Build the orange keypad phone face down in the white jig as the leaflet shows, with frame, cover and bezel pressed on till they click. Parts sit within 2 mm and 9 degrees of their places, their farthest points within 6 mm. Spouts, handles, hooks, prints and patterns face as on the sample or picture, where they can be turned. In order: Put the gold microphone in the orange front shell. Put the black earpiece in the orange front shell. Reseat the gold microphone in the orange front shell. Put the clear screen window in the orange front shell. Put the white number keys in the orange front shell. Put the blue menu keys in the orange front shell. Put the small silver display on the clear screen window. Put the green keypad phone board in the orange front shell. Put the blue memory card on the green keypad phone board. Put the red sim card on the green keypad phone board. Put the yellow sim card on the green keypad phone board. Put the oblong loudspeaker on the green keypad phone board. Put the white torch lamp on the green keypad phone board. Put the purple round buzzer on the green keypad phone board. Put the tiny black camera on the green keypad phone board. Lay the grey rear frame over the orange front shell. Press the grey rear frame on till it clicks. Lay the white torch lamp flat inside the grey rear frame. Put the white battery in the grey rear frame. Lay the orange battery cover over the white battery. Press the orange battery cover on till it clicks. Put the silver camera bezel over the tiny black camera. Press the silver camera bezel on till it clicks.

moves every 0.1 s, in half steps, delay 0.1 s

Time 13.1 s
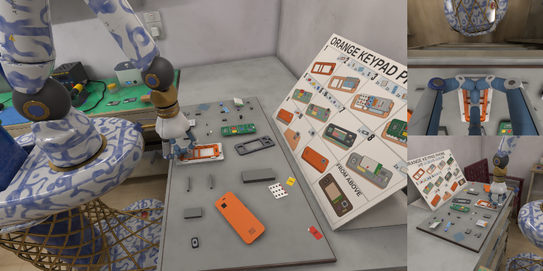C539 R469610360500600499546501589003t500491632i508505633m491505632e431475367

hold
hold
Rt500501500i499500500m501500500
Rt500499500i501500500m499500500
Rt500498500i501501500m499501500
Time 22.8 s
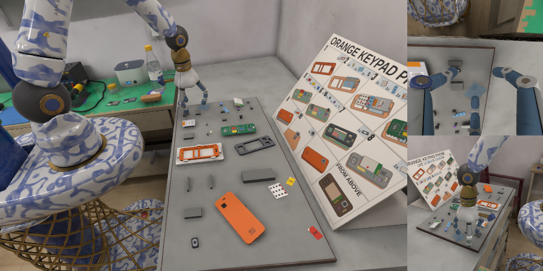C539 R477608428503600505542494590073t500455647i539523646m462522647e429483397

R500508500
R500508500
hold
R500502500
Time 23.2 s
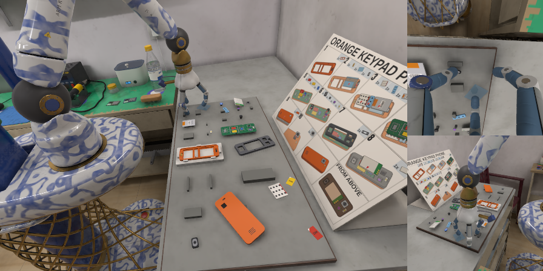C539 R477609428503600505542494590073t500455647i539523646m462522647e429484397

hold
hold
hold
R501500504
R503500505
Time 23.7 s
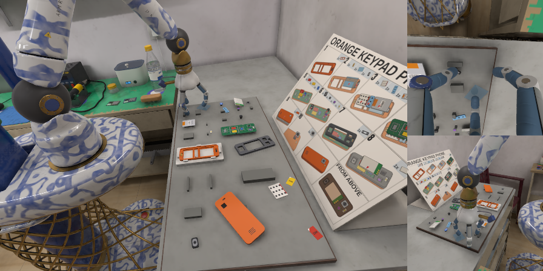C539 R477610428503600505542494590074t500455647i539523646m462522647e430484398

R504500507t500501500
R504500509
R505500511
R505500513
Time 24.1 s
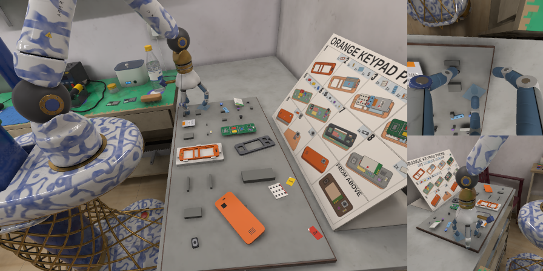C539 R478610430503600505542494590074t500455647i539523646m462522647e430485399

R505500513
R507500511
R506500507
R503500505
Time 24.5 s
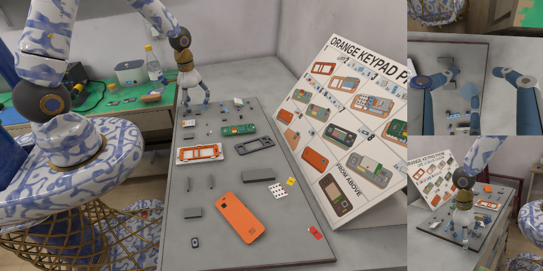C539 R479610432503600505542494590073t500455647i539523646m462522647e430486400

R501500504
hold
R500498498
R499496496
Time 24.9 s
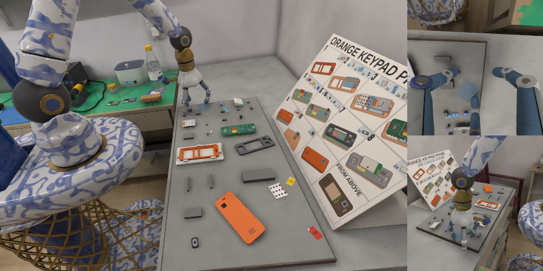C539 R479610433503600505542494590073t500456647i539523646m462522647e430486400

R499494496
R497490497
R497490497
R500494498
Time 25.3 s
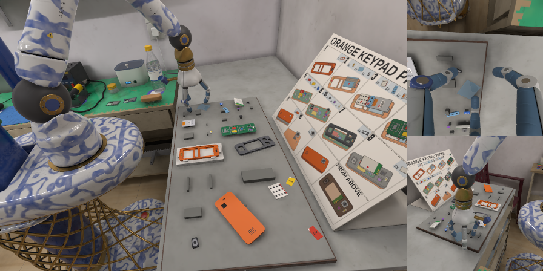C539 R479608432504600505542494590073t500456647i539523646m462522647e429485399

hold
R500498500
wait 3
R500498500t500505494i495497495m505497494
R500496500t500509490i490494488m510494487
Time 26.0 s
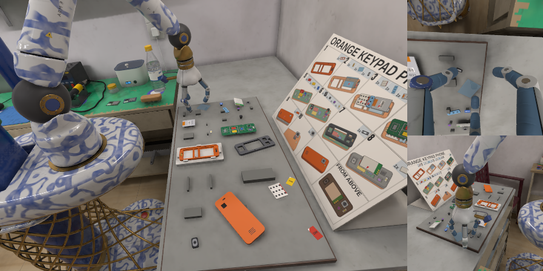C539 R479607432503600505542494590073t500456646i539522646m462522646e429485399

R500492500t500512487i489494487m510494487
R500488498500498500500t500511491i491495491m509495492
R500484498i491495496m509495497
R500482498t500504499i491495499m509495499
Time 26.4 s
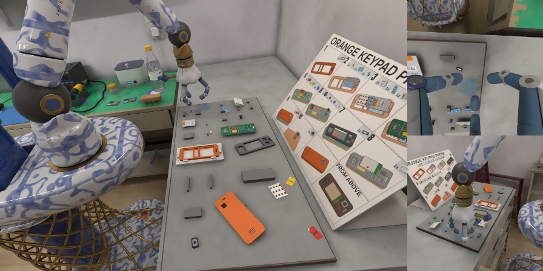C539 R479605432503600505542494591044t500470633i526515633m474515633e428483398

R500484498498496500500t500503500i489494500m511494500
R499486496498494500500t500505500i496497500m505497500
R499490496500492500500t500506500i495497500m505497500
R497494495498490500500t500505500
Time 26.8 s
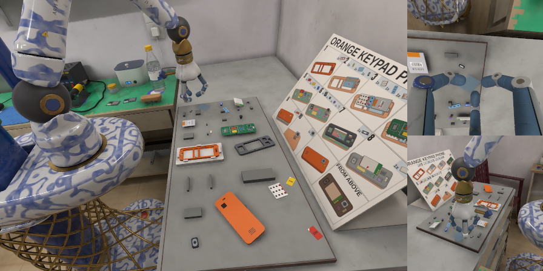C539 R479602431503600505539494592026t500475633i517510633m484510633e427482396

R496498493498486499500t500504500
R498498492498486499500t500504500
R498498492498486500500t500505500
R496500493498486500500t500502499i497498498m503498498
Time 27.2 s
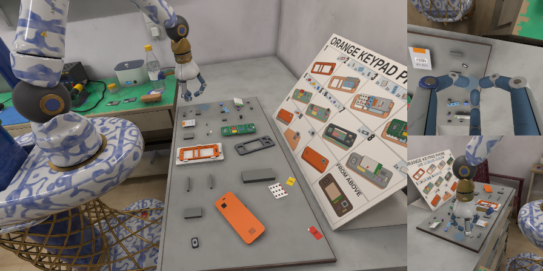C539 R478601430503600504530496595018t500481633i514508633m486508633e427482395

R496500493498484500500t500505496i491495494m509495494
R496500493498484500500t500502500i499500500m500499500
R496500493498486500500t500501501i502501502m497501502
R496500493498486500500
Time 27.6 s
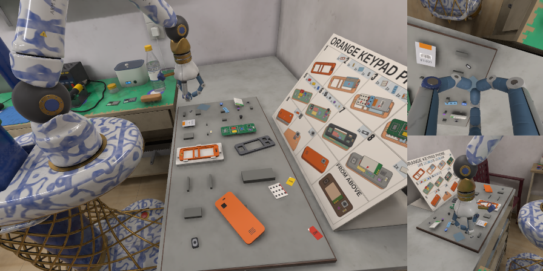C539 R477602428502600502518497598009t500485631i510506630m490506630e427481394

R498504492498486500500m498502501
R498508492498486500500
R496516493498486500500
R496522493498486500500
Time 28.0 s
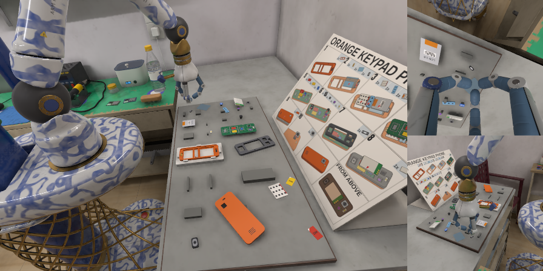C539 R476603427502600501507499600014t500485633i513507633m487508632e428482394

R498524492498486500500
R496524493498486500500
R496524493498486500500
R499522494498488500500
